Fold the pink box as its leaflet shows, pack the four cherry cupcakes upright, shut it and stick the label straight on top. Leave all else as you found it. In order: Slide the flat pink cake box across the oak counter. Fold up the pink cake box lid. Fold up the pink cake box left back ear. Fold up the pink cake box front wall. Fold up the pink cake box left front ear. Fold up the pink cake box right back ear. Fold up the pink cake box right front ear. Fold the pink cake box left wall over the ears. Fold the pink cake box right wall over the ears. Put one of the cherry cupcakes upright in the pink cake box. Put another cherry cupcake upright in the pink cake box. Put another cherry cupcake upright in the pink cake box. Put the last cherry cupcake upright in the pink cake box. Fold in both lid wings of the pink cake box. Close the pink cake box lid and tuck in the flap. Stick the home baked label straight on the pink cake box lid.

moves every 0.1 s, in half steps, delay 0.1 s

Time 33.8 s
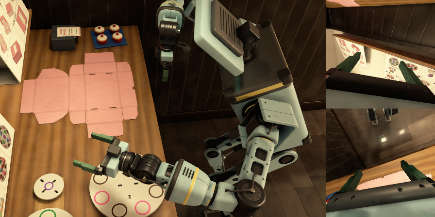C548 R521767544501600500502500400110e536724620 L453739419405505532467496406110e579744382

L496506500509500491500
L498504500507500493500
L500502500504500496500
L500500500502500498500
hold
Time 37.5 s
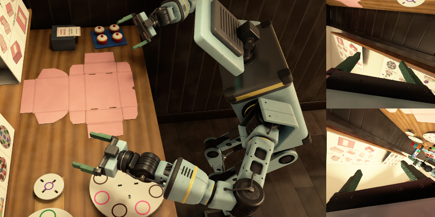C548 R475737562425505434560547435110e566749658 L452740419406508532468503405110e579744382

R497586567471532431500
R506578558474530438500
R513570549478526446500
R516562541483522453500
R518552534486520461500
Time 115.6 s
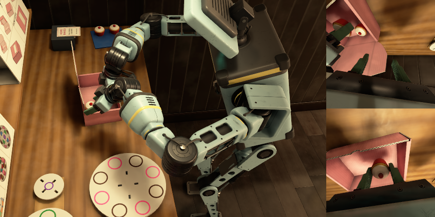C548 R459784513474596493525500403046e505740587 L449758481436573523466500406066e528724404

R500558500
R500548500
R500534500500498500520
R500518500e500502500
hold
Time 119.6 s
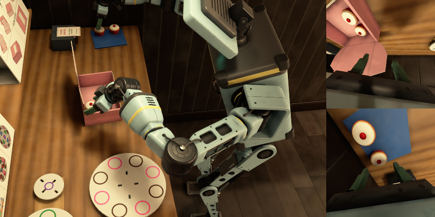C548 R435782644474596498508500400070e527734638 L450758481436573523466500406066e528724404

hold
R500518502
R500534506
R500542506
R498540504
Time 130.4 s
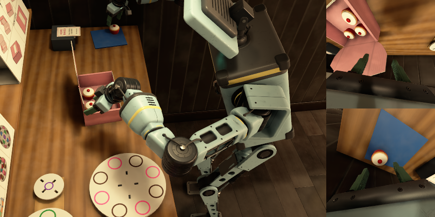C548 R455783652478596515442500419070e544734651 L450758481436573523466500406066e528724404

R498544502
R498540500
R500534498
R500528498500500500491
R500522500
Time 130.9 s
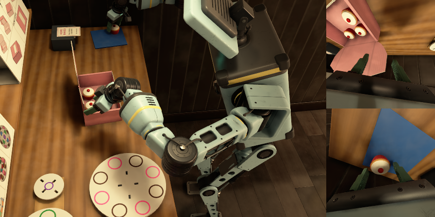C548 R455794652478596516442500419065e544738651 L450758481436573523466500406066e528724404

R500514500
R500506500
hold
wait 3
R500500500500500500497
R500500500500500500496
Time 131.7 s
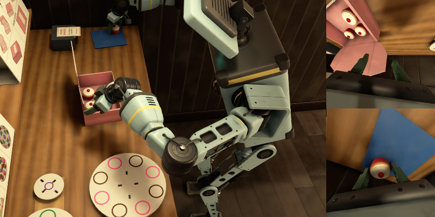C548 R455796652478596515442500419061e544738651 L449758481436573523466500406066e528724404

hold
R500500500500500500497
hold
R500500500500500500497
hold
hold
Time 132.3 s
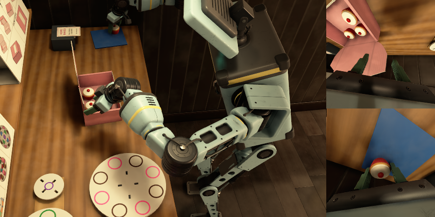C548 R455796652478596515442500419052e544738651 L450758481436573523466500406066e528724404

hold
R500500500500500500497
R500498500500500500496
R500496500
R500484500
R500470500
R500448498
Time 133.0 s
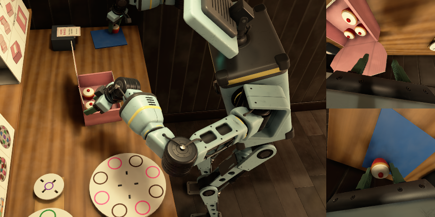C548 R454792652478596515442500419048e544737651 L449758481436573523466500406066e528724404

R500424496500500500497
R501418482500500500496
R499426458500500500509
R500448434500494500497e490482495
R499474416500484500500e486488493
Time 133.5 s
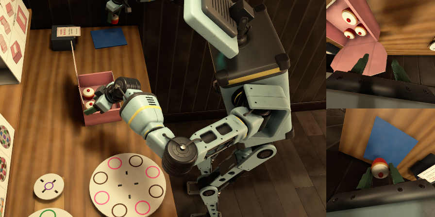C548 R454773644478596515443500417046e542732650 L450758481436573523466500406066e528724404

R498494406500478498500
R498500402500476500496
R496500402500476500509
R498502402500476500497
R498502400500476500509
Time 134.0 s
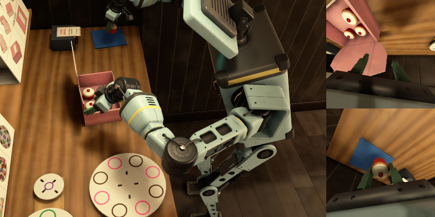C548 R454773617475596510463500407044e537733646 L450758481436573523466500406066e528724404

R498504400500476500500e468500474
R498504398498476498500e466500470
R498502398498476500500e464502466
R498502398500476500500e462504462
R498500398500476500500e459502457
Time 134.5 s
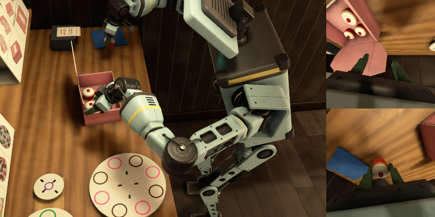C548 R454773590474596504484500401044e527734637 L449758481436573523466500406066e528724404

R498500400500476500500e459502455
R498500402500476500500e461502452
R498504402500476500500e463504448
R498500404498476500500e465500446
R498502408500476500500
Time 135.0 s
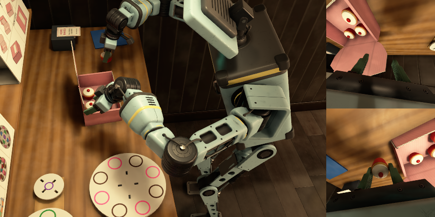C548 R453773563473596498507500400044e516734624 L449758481436573523466500406066e528724404

R498504412500476500500
R497500416500478500500
R497500420500482500500
R499500424500488502500
R500502432498494502500
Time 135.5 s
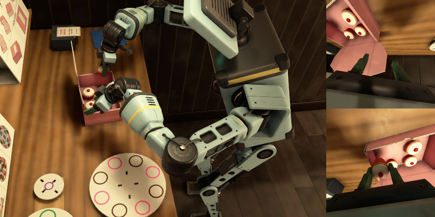C548 R453774540474596494525500403044e509735609 L449758481436573523466500406066e528724404

R499500450498498500500e488494463
R498500476
hold
hold
hold
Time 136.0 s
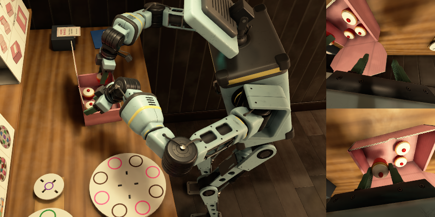C548 R453774534474596493526500403044e507734604 L450758481436573523466500406066e528724404

R500522500
R500546500
R500560500
R500560500
R500560500
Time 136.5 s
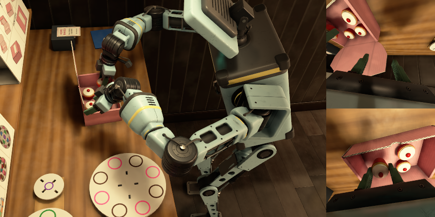C548 R453786534474596493526500403044e508740604 L449758481436573523466500406066e528724404

R500558500
R500548500
R500534500500500500522e500510500
R498516500
R500506502
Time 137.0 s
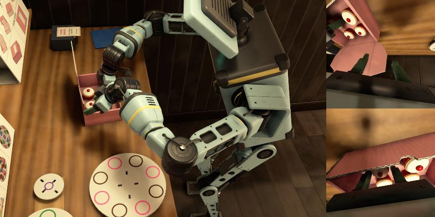C548 R453797534474596493526500403066e509745604 L450759481436573523466500406066e528724404

hold
R500494500
R502468500
R504438500500498502500
R506422502496490506500
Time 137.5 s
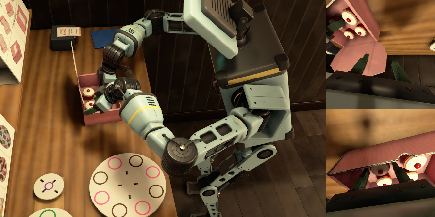C548 R453790534474596493526500404066e508742605 L449758481436573523466500406066e528724404

R502422506493480512500
R489426519489474517500
R476432528487472519500e517476549
R460444539489474519500
R451456545489474519500
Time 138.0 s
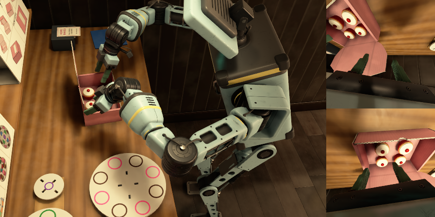C548 R449771539463590477547497412066e512736616 L450758481436573523466500406066e528724404

R447464547489474519500
R445464550489474519500
R447466547489474519500
R451468545489472519500
R453472543489472519500
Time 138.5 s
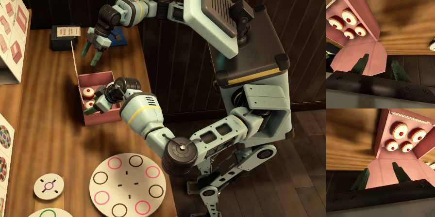C548 R435762552457580457568498427066e516737624 L450758481436573523466500406066e528724404

R458474537489476519500
R475484522493486512500
hold
hold
hold
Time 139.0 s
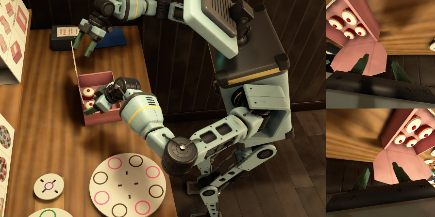C548 R429758557456573448576500435066e517738625 L450758481436573523466500406066e528724404

R483518479 L473516510500500500497
R465532458500500500497 L449532519
R461534454 L445536522500498500500
R472520466500506500493 L459522515500494502493
R491508483500516500500 L485508511500484502500
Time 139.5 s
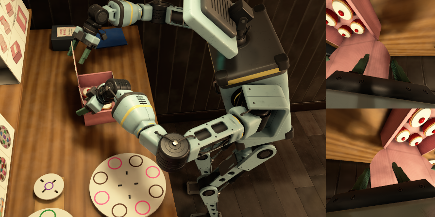C548 R422764549455573448575500434056e512740616 L439764485435573522468500405056e522728412

R508502496500528502497e507494514 L504502508500472500497
R512500501500534502500e509490521 L510500505500466500500
R512500499500536500494 L510498505500464500494
R512502497498536500500 L510500507500464500500e482490535
R517500491498536500490 L513500513500464500484e482488539
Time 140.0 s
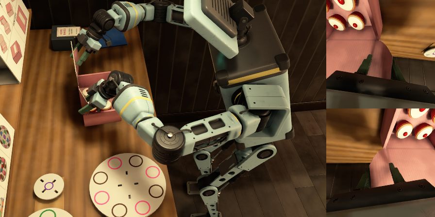C548 R424764549441573465552500414048e514738619 L441765486432573502498500400048e519726419

R525502486500534498484 L517500521500466500500
R529504484500532498481 L520502527500468500486
R531502484500530500500 L520502529500468500500
R533502482500528500495 L522500531500470500495
R533500482500526500500 L522500531500474500500
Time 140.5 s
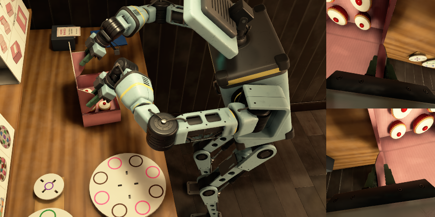C548 R431764546434573483525500403015e513739617 L446765492434573481527500404015e514726432

R529500486500522500495 L518500527500480500495
R519500491500514500500 L511500517500486500500
R510500495500508500500 L506498508500490500500
R504500498
R502500498502502500500 L502500502
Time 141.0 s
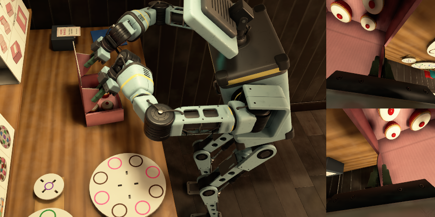C548 R436764544432573491513499401011e512739615 L449765496437573473539500408010e512726439

hold
R500500500500500500489 L500500502500500500490
hold
hold
hold
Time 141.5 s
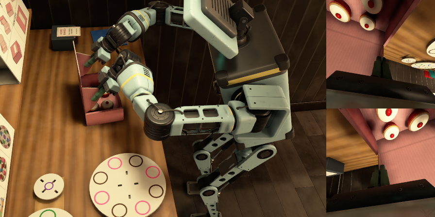C548 R436764544432573491512500401002e512739615 L449765496437573473539500408002e512726439

R504504502499500508500 L504504500499500508500
R512510505495502522500e518516529 L512510503495500522500e502502496
R518516507492502533500 L518514505492500533500
R520518507492500535500 L520518505492498535500
R516520505492500535500 L518520503490498535500
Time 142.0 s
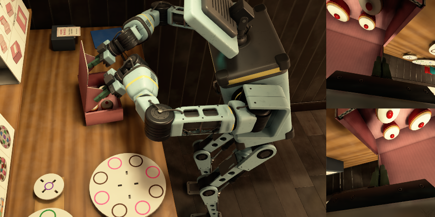C548 R439767545418556487512496401002e517745622 L452767497423556470538503408002e512728439

R514522503494500534500 L516522503492498535500
R514522503494500534500 L514524501492498535500
R514526505494500534500 L512526501492500535500e497522522
R508520505500494528500 L510522497490506525500
R503512508511482515500e522498529 L507516492487518511500
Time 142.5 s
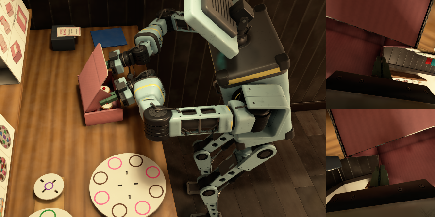C548 R443772546405524482517493402002e526758628 L456772498409525468535506406002e512733443

R497506508516480505516e512478529 L503508490488520499500
hold
R498502502 L500506498498502498500
hold
R512494503
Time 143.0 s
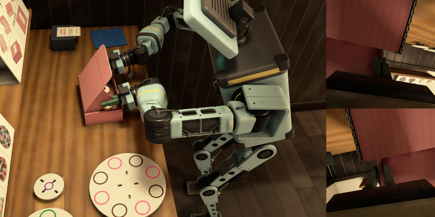C548 R443773547406523475526500403018e527755632 L457773497406522475526500403002e512731439

R537482508500500500500
R563470512502498496500
R581458517505494488500e527456542
R581442511507490482482e521438541
R570426500509490477500e506432526
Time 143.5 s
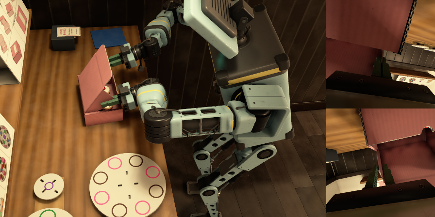C548 R459763551409531472530501405010e533747640 L457773497406522475526500403002e512731439

R555416484509490477500e488432505
R540406473509490477500e473428488
R523410458509488477500e460428470
R502416444509488477500
R477428429509490477500
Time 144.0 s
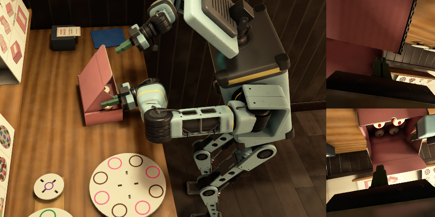C548 R469740542421551467539502408000e525729635 L457773497406522475526500403002e512731439

R457446423509490477500
R439470424509488479500
R424490433507488480500
R435504452505492484500
R467506478
